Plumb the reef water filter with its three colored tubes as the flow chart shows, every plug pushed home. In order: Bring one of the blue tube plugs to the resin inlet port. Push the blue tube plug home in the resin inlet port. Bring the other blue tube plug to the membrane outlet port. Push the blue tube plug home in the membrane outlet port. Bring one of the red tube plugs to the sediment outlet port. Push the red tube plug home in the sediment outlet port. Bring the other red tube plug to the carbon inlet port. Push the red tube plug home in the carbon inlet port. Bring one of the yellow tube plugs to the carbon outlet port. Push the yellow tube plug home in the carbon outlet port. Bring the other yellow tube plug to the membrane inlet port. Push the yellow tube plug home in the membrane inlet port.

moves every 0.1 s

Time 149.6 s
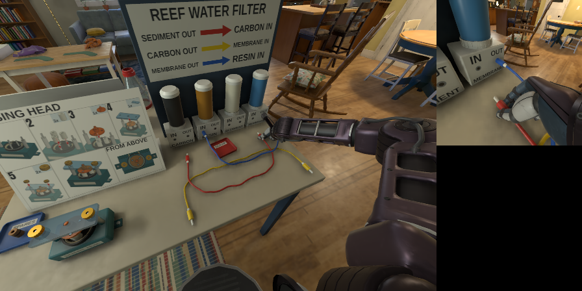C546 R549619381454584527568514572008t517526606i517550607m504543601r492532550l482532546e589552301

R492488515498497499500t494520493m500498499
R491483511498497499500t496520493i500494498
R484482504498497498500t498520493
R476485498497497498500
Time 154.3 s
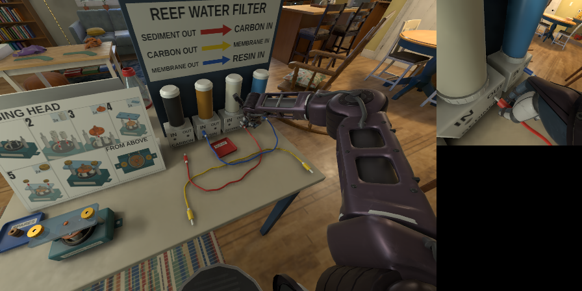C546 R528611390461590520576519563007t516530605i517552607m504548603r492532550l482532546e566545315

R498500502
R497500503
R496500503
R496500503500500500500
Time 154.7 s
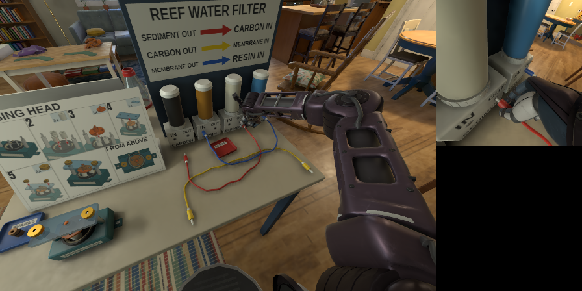C546 R527611391461590520576519562007t515530605i517552607m504548603r492532550l482532546e565546315

R496499503
hold
hold
hold
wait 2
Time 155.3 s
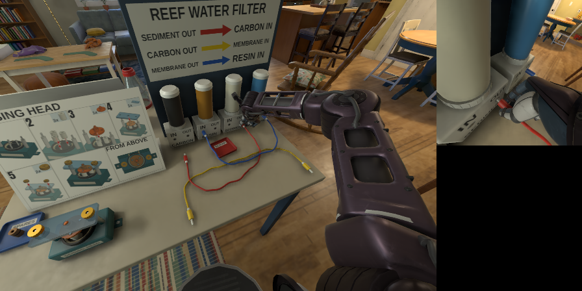C546 R527611392461590519576520562007t514530605i517552607m504548603r492532550l482532546e564546316

R497500499t501502500i500496499m500496498
R497500497t500499500i500499500m500499500
R497500497t500498500i500502500m500502500
R496499497500500500500t499497499i499504499m500505500
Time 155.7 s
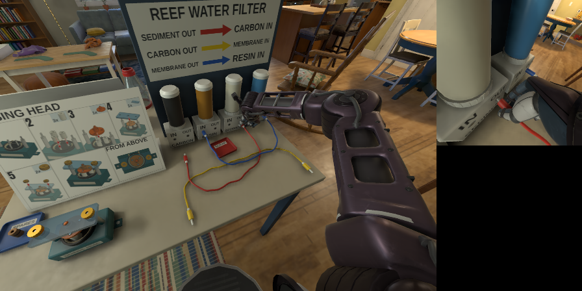C546 R527611391461590520576519562010t515527606i517553607m503548603r492532550l482532546e564546315

R496499497t498492499i500508499m500510501r500500501l500500501
R497500497501500499500t498494499i501506498m501511501
R500500495505496497500m502509502r500501504
R504500493510492494500t499500500i503500499m502501501r500501503l500500501
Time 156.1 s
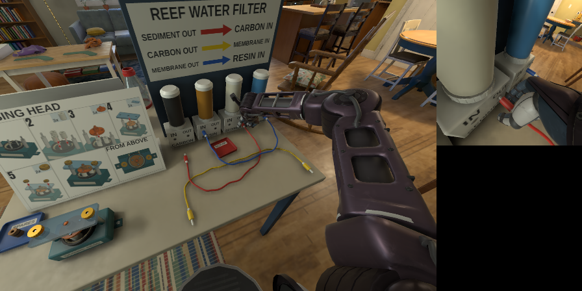C546 R526611390462590521575517564026t513521604i517560605m504560604r492532551l482532547e565545315

R507500492512491493500i503498499m501497501l500500501
R506500492511491494500i503497500l500500501
R503500494507494496500i501497500r500501501l501500501
Ri500498501l501500501
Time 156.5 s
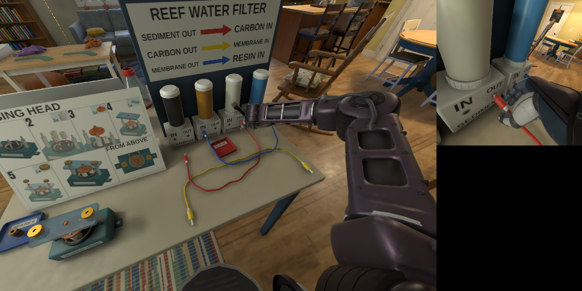C546 R529611388466589530568501574023t513522605i520558605m505557605r492533553l482532548e571545313

hold
Rr500500501l500500501
Rr500500501
Rt499505500i500494500m500495500l500501501
Rl500501501
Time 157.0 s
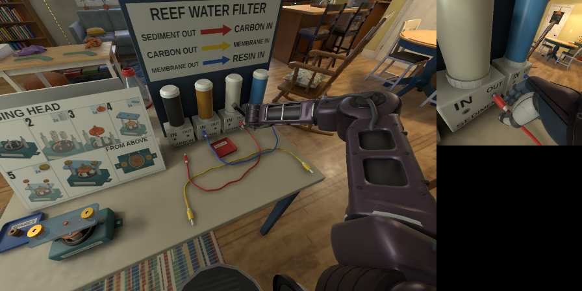C546 R529611388467589530567500574018t513524605i520555606m505555605r492533555l482532549e571545313

Rt500506500i500496500m500495500
R499500498t500506500i500500499m500495500
Rt500505500m500495500
Rt500501500m500495500
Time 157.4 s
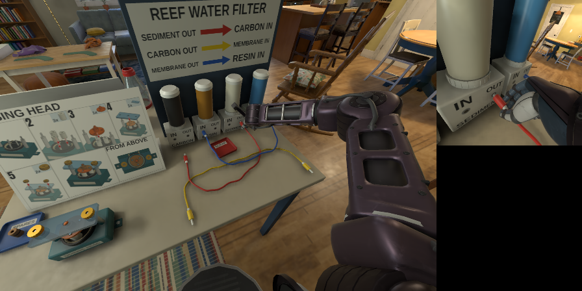C546 R529611388467589530567500574010t512529605i520555605m505549605r492533555l482533550e571545312

Rm500494500
Rm500495500
Ri500499500m500494500
hold
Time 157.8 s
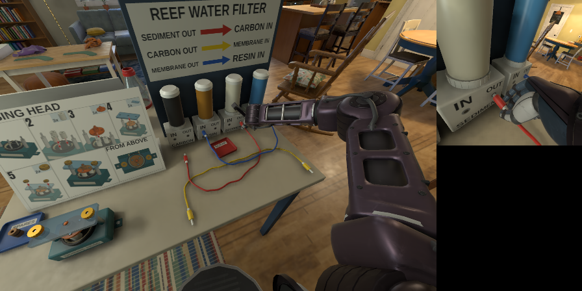C546 R529611388467589530567500574009t512528605i520555605m505544606r492533555l482533550e571545312

Rt501509497i499497499m500496497r500501500
Rt501515495i499494498m499494496r500500498l500500498
Rt501514496
R499500499t501514496i499494499r500500497l501500498
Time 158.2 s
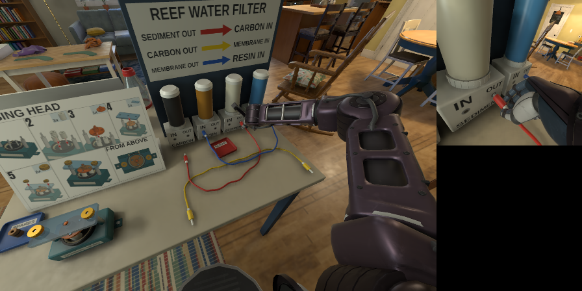C546 R529611388467589530567500574006t512530604i520554605m505543606r492533553l482533548e571545312

Rt502516494i499493498m499492496l501500498
R498500500t502517494i499492498r500500498
Rr500500498l500500498
R498501501t502517493m500491495r500500498l500500498
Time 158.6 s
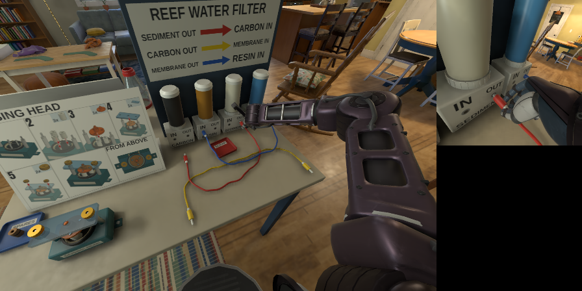C546 R529610388467589530568500574005t512531604i520554605m504543606r492533551l483533547e571545313

R497501502t503519492i499491497r500500498
R496501503t503522491i499490497m501490494r500500498l500500498
R495501504t504523490i499490497m501490494
R495500505r499501499
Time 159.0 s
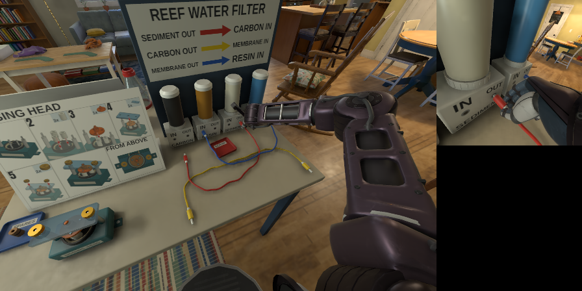C545 R528611389467589530568500574004t513531604i520553605m507542605r492533549l482533544e570546314

R494500506r499501499l500501499
R494500506
R493500507
R494501506
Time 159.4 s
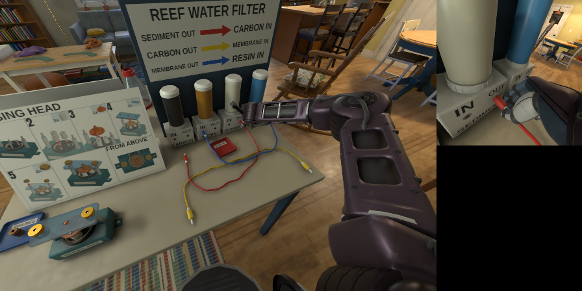C545 R528611391467589530568500573004t513529605i520551604m506540604r491534548l482534544e568546314

R494500505r500501499l500501499
R493501505
R493501505
R493500505
hold
